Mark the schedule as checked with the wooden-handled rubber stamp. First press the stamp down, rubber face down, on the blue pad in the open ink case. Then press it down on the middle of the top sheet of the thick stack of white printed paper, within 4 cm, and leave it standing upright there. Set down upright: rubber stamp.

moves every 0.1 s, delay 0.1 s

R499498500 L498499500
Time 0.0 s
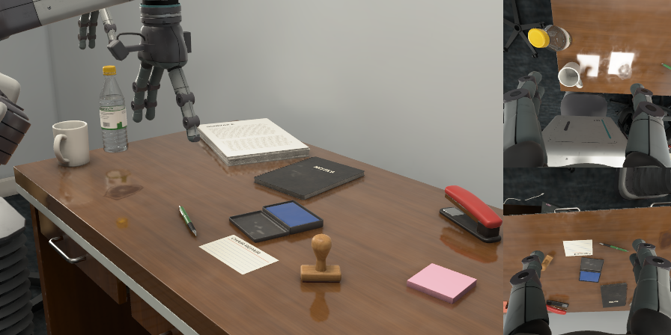C519 R467564482500600500439500580126t500425646i512574647m488574647e390529432 L415553607500600500561500421126t500575645i512426647m488426647e346521665

R503500499500500499500t500506500i500494500m500494500
R509502497499500497500t500512500i500489500m500489500
R519506494498500495500t500511500i500489500m500489500
R528509491498500493500t500509499i500490499m500490499
R538512488498500492500t500507500i500489500m500489500
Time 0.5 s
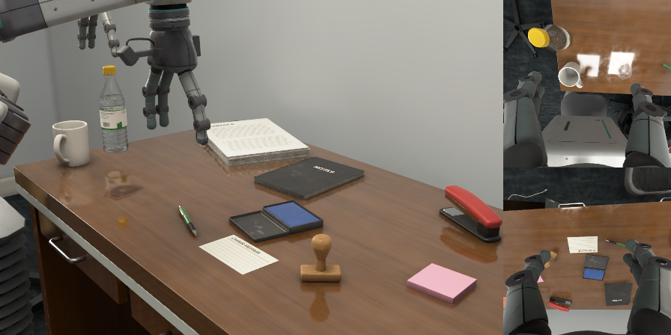C519 R477567480507600498440506580104t500439646i512559647m488559647e393529432 L415554607500600500561500421126t500575645i512426647m488426647e346521665

R545515486498500492500t500506500i500489500m500489500
R548517485498500492500t500506500i500488500m500488500
R549517485497500491500t500506500i500489500m500489500
R549518486497500491500t500507500i500489500m500489500
R548521486497500491500t500508500i500488500m500488500 L498498501
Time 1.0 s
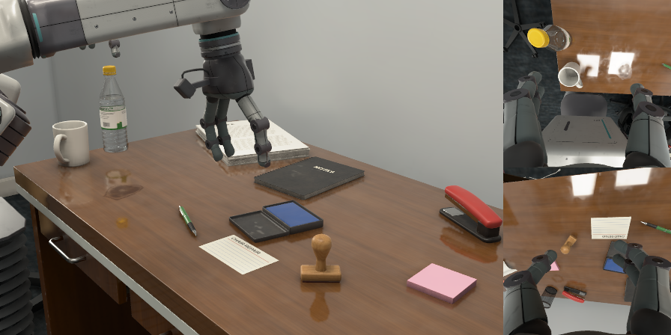C519 R503577472521598494441517579077t500448646i512543647m488543647e405531433 L415554607500600500561500421126t500575645i512426647m488426647e346521666

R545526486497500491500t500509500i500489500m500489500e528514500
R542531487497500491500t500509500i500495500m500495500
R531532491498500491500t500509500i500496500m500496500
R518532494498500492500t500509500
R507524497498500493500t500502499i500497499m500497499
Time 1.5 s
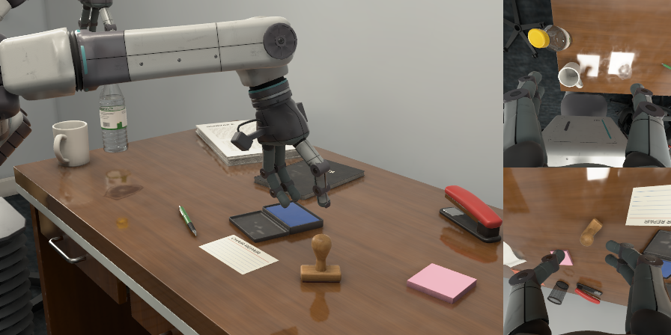C519 R520593467533594490444528578057t500460646i512534647m488534647e414537433 L415553607500600500561500421126t500575645i512426647m488426647e346521666

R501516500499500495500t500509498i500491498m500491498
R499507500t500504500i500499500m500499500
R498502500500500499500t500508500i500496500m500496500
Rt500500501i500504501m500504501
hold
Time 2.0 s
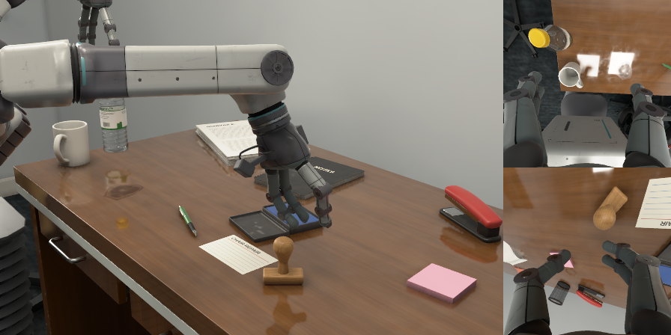C519 R521598467537592489446531578046t500468645i512531646m488531646e413537433 L415553607500600500561500421126t500575645i512426647m488426647e346521666

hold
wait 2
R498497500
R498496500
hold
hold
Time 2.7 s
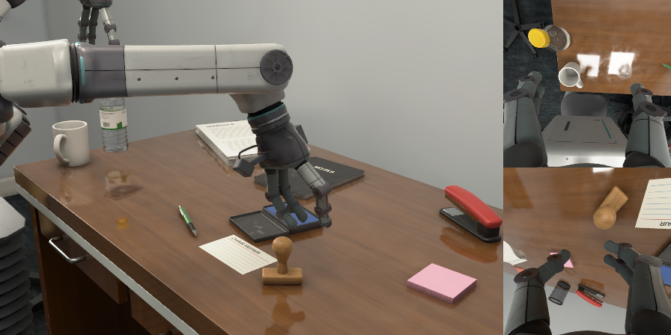C519 R521597467537592489446531578050t500466646i512533647m488533647e413537432 L415553607500600500561500421126t500575645i512426647m488426647e346521666

hold
R492498499
R484497498t500503500i500497500m500497500
R474498496i500498500m500498500
R470501495t500508498i500494499m500494499
R476510495t500502500i500499500m500499500
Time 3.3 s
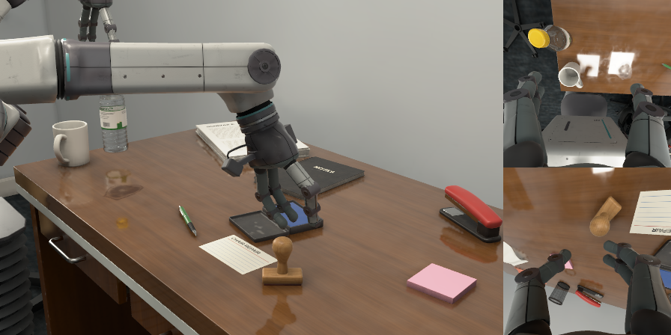C519 R513598466537592489446531578046t500469646i512531647m488531647e404535431 L415553607500600500561500421126t500575645i512426647m488426647e346521666

R486518495499500500500t500506499i500495499m500495499 L499499500
R495518496t500501501i500499501m500499501
R500511498500500500500t500504500i500496500m500496500
R501504499t500504500i500496500m500496500
Rt500505500i500495500m500495500
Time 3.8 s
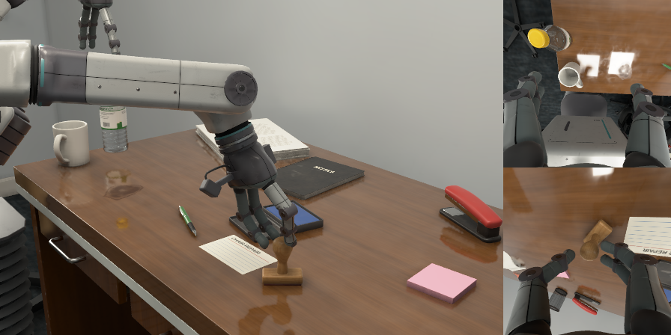C519 R509605464538592489446532578034t500475645i512526646m488526646e402535431 L415554607500600500561500421126t500575645i512426647m488426647e346521666

Rt500504500i500495500m500495500
Rt500504500i500496500m500496500
Rt500504500i500495500m500495500
Rt500504500i500495500m500495500
Rt500504500m500495500
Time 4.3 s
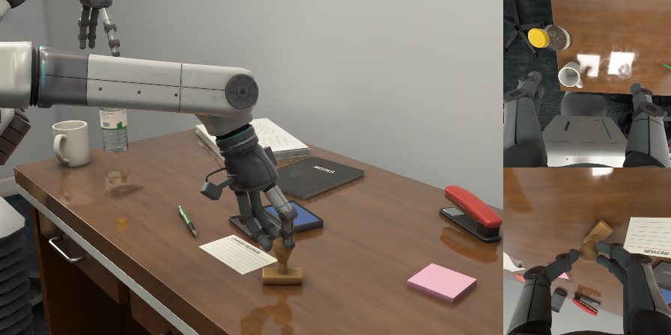C519 R509605464538592489446532578023t500481645i512520646m488520647e402535431 L415553607500600500561500421126t500575645i512426647m488426647e346521666

Rt500499500i500495500m500501500
Rt500504499i500498499m500497499
Rt500506498i500497499m500495498
Rt500505498i500499499m500496499
Rt500501500i500499500m500499500
Rt500498500i500501500m500501500
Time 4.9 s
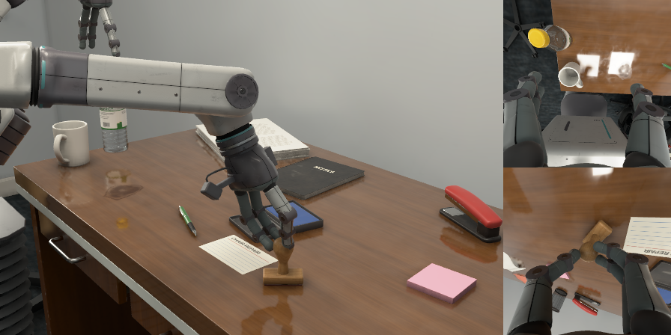C519 R509605464538592489446532578021t500481645i512518646m488520647e402535431 L415553607500600500561500421126t500575645i512426647m488426647e346521666

Rt500497500i500502500m500502500
Rt500496500i500503500m500503500
Rt500496500i500503500m500504500
hold
Ri500503500m500501500
Rm500499500
R500500500i500501500e506505499
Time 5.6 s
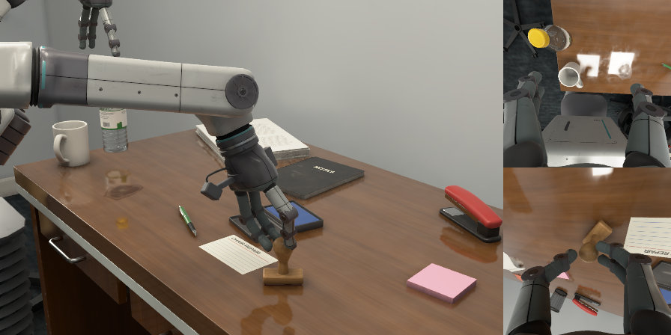C519 R509605464538592489446532578029t500476645i512522646m488523647e402535431 L415553607500600500561500421126t500575645i512426647m488426647e346521665

R501502500t500503500i500497500m500497500
R500502500t500505500i500495500m500495500
Rm500495500
Rt500499500i500495500m500499500
Rt500503499i500498500m500497499
Rt500510497i500495498m500493498
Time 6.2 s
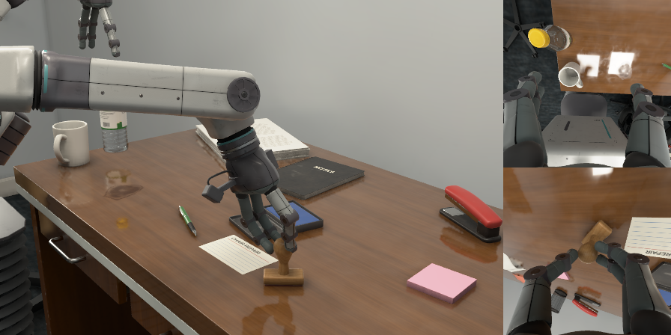C519 R510606464538592489446532578025t500477646i512518647m488520647e403536430 L415553607500600500561500421126t500575645i512426647m488426647e346521666

Rt500516494i500492496m500489496
Rt500517494i500490496m500488496
Rm500487496
Ri500490497
hold
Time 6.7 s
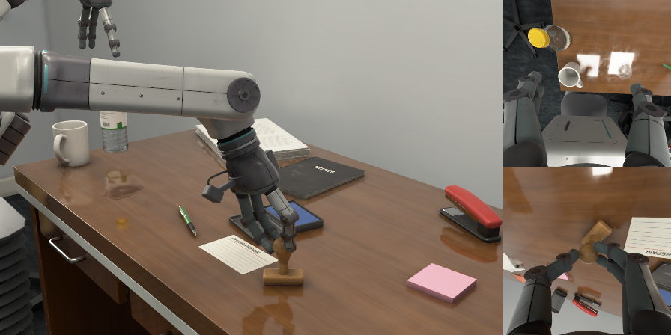C519 R510606464538592489446532578021t500480645i512517646m488520647e403536430 L415553607500600500561500421126t500575645i512426647m488426647e346521666

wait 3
R499495500500496500500
R499491500500492500500
R499485499500487499500
R499480500500483499500
R499477503500481500500
